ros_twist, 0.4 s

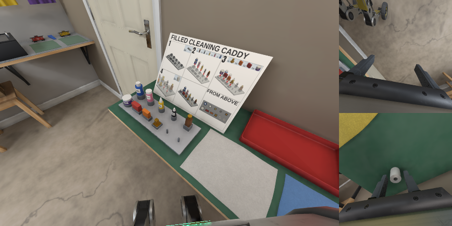R -17 -763 31, 7 -16 -98, 92 40 0, 44. L 273 419 206, 0 0 -100, 0 100 0, 110. Base. Head -5 48. Camera 119 -7 414, 67 -6 -74, -9 -100 0

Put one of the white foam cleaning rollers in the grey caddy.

right_twist: {linear: {x: 0.000, y: -0.001, z: -0.011}, angular: {x: 0.00, y: 0.00, z: 0.00}}
right_gripper: {position: 0.044}
left_twist: {linear: {x: 0.000, y: 0.000, z: 0.000}, angular: {x: 0.00, y: 0.00, z: 0.00}}
left_gripper: {position: 0.110}
cmd_vel: {linear: {x: 0.000, y: 0.000}, angular: {z: 0.000}}
head: {pan: 0.00, tilt: 0.00}
